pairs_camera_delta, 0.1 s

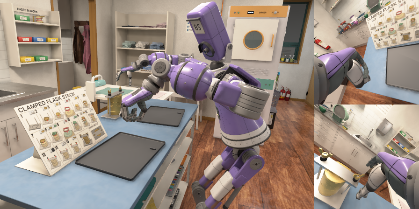R -246 -166 1619, -28 90 33, -92 -35 18, 93, tips 15 -8 124, 21 98 125, 4 102 125, -12 101 122. L -91 68 805, -4 96 28, 98 -2 21, 0, tips 17 -39 106, 19 -51 108, 7 -43 68, -10 -41 61. Base. Camera 536, 4 -96 -28

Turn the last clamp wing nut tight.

R: position x=-5 y=+1 z=+1 rotation rx=-0.5 ry=-6.7 rz=-5.3 grip=-24 thumb thumb_x=+0 thumb_y=+14 thumb_z=+0 index index_x=+0 index_y=-12 index_z=+0 middle middle_x=+0 middle_y=-13 middle_z=+0 ring ring_x=+0 ring_y=-12 ring_z=+0 | L: position x=+0 y=+0 z=+0 thumb thumb_x=+0 thumb_y=-1 thumb_z=-1 index index_x=+1 index_y=+2 index_z=-1 middle middle_x=+0 middle_y=+0 middle_z=+1 ring ring_x=+0 ring_y=+0 ring_z=+1 | base forward=+0 left=+0 turn_left=+0.0
